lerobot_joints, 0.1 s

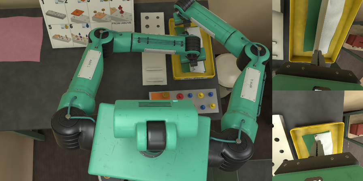R joints 71 18 -89 68 -115 86 -142, 697 -128 915, 6 -20 -98, 24 -95 21, 2. L joints 67 0 -92 84 66 -73 98, 504 -177 916, 4 -21 -98, 23 -95 21, 3. Torso joints 758. Base. Camera -14 32 2221, 26 3 -97, 13 -99 0
{"right_j1.pos": 71.5, "right_j2.pos": 18.0, "right_j3.pos": -88.7, "right_j4.pos": 67.8, "right_j5.pos": -115.0, "right_j6.pos": 86.2, "right_j7.pos": -142.2, "right_grip.pos": 2, "left_j1.pos": 67.0, "left_j2.pos": 0.4, "left_j3.pos": -92.4, "left_j4.pos": 83.5, "left_j5.pos": 66.2, "left_j6.pos": -72.7, "left_j7.pos": 98.3, "left_grip.pos": 2, "t1.pos": 758.1, "forward.pos": 0.0, "left.pos": 0.0, "turn_left.pos": 0.0}

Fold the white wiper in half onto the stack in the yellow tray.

{"right_j1.pos": 71.1, "right_j2.pos": 15.7, "right_j3.pos": -90.0, "right_j4.pos": 66.2, "right_j5.pos": -116.2, "right_j6.pos": 86.6, "right_j7.pos": -141.0, "right_grip.pos": 0, "left_j1.pos": 65.5, "left_j2.pos": 3.1, "left_j3.pos": -92.5, "left_j4.pos": 85.9, "left_j5.pos": 64.6, "left_j6.pos": -70.1, "left_j7.pos": 98.3, "left_grip.pos": 5, "t1.pos": 758.1, "forward.pos": 0.0, "left.pos": 0.0, "turn_left.pos": 0.0}
